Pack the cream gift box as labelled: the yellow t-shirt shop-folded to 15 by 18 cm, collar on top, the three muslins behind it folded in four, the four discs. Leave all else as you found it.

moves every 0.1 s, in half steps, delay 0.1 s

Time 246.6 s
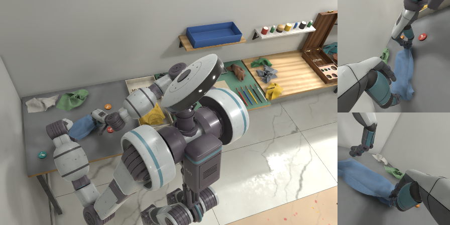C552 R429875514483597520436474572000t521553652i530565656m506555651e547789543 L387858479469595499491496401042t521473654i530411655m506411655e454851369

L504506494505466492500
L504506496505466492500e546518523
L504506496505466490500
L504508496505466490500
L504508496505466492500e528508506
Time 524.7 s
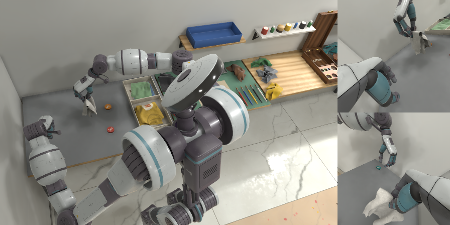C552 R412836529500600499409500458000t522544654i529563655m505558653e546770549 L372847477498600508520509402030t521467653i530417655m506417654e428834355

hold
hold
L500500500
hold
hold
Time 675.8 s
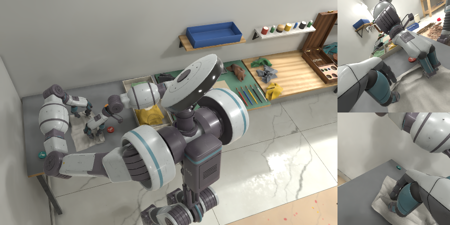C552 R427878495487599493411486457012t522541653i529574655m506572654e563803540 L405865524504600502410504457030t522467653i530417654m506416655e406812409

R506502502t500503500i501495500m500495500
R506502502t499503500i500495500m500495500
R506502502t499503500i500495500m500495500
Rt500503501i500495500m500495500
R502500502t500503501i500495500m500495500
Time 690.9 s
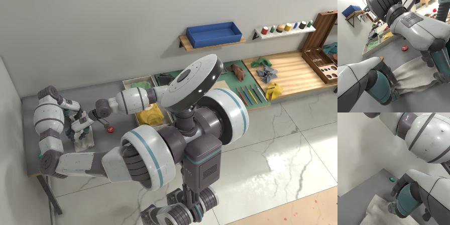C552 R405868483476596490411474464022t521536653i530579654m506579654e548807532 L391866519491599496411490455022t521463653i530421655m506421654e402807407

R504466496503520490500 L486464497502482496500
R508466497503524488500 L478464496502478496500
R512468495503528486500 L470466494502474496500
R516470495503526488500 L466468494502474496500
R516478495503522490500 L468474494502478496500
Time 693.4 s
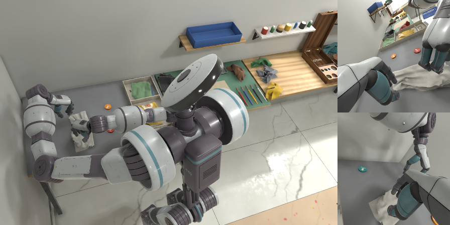C552 R412863481493600504424492564036t521530653i530586654m506586654e541830506 L382856517495600496425494434022t521463653i530421655m506421654e399805400

R500516500500536496500
R502520502500538496500e473514460
R500520500500538498500e471512460
R502522500500538498500
R502520498498536498500
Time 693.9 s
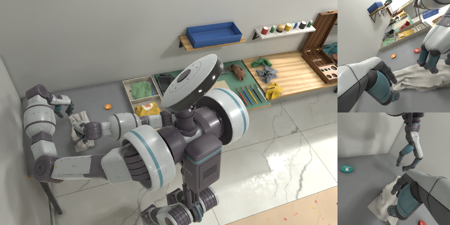C552 R412868482496600505448494585036t521530653i530586654m506586654e535834496 L382856517496600496425494434022t521463653i530421655m506421654e399805400

R502518498500530498500e476502472
R502514500500522498500e479494490
R500508502500512498500e486492499
hold
R500500500
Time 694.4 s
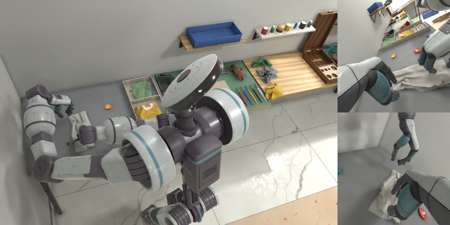C552 R413871482498600504463495593036t521530653i530586654m506586654e531834492 L382856517496600496425494434022t521463653i530421655m506421654e399805400

hold
hold
R498506502e499496508
R498512502e497490514
R498520504e497488518
R498524504e499490516
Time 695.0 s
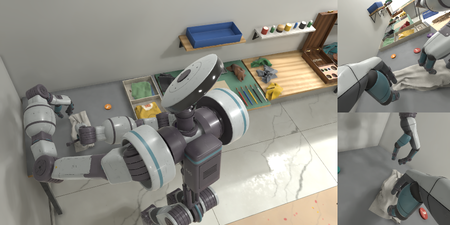C552 R412872482499600505463495593036t521530653i530586654m506586654e531832494 L382856517495600496425494434022t521463653i530421655m506421654e399805400

R498530500e501498508
R498528500
R500522500
R500514500
R500508500
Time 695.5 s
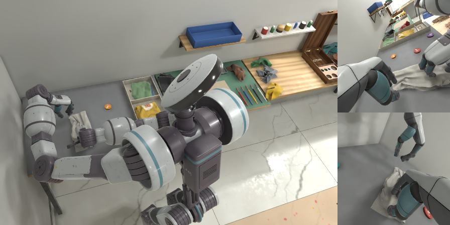C552 R412878482499600504463495593035t521530653i530586654m506586654e531832495 L382856517495600496425494434022t521463653i530421655m506421654e399805400

hold
hold
Rt501499500
R500504498t500503500i500498500m500497500
R502504496t500504500i500496500m500495500e497492510
R502504494e495486516
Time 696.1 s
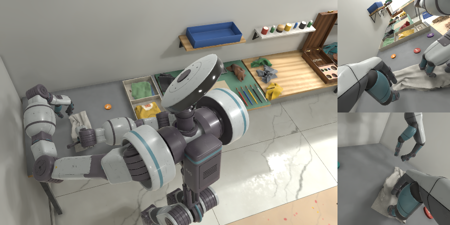C552 R412879482499600504463496593031t521533653i530584654m506584654e531832495 L382856517496600496425494434022t521463653i530421655m506421654e399805400

R502504496t501503500i500496500m500495500e495484520
R502504494t501503500i500496500m500495500e495490512
R502504494i500496500m500495500e498496506
R502504494t501502500i500496500m500495500
R502504494t500502500i500496500m500495500
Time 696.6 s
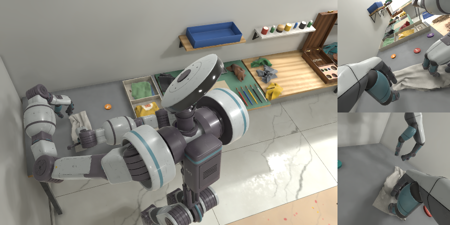C552 R413879481499600504463496593019t521538652i530578654m506576654e530830498 L382856517496600496425494434022t521463653i530421655m506421654e399805400

R503504492t500502501i500496500m500495500
R503502492t500501501i500496500m500495500
R503502492t500502501i500496500m500495500
R502504494t500503501i500496500m500495500
R502504494t500503500i500495500m500495500
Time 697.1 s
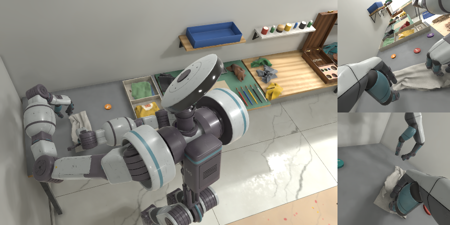C552 R413879479498600504463496593006t521544653i529572654m506568655e530830497 L382856517496600496425494434022t521463653i530421655m506421654e399805400

R504504494t501504500i500495500m500495500
Rt501504500i500495500m500495500
Ri500495500m500495500
Rt500503501i500495500
Rt500504500i500494499
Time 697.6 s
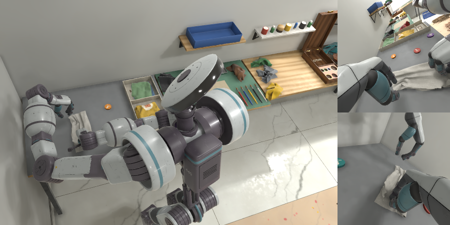C552 R414879478498600504463495593000t521549653i530565655m506561655e530831497 L382856517495600496425494434022t521463653i530421655m506421654e399805400

Rt500505500
Rt500503499i500498499
Rt501514495i500491496m500496497
Rt503525490i499483493m501492495
Rt505532485i498477490m501490494
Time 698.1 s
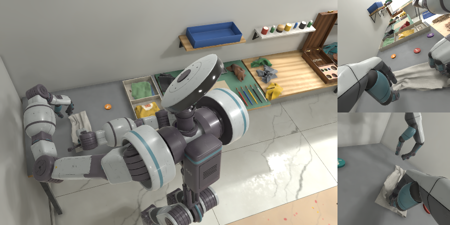C552 R414879478498600504463496593000t520552653i530564655m506559654e530831497 L382856517496600496425494434022t521463653i530421655m506421654e399805400

Rt505531486
Ri498478490
R500502500
R500498502t504527488i497482492m501494497
R498488504500498500500t503509495i499496497m500507500
R495482508498496500500t501485500i499517501m500525504
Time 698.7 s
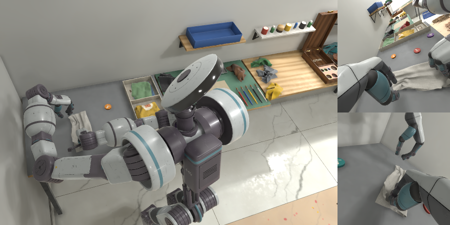C552 R414877479498600504462496593000t521553652i532564655m505563653e530830497 L382856517496600496425494434022t521463653i530421655m506421654e399805400

R493486508t501477502i498527501m500525502
R495496508t501476502i501522500m501516499
R498500506498500500500t500483500i499513499m501511498
R498500506
R498500506498500498500t500496500
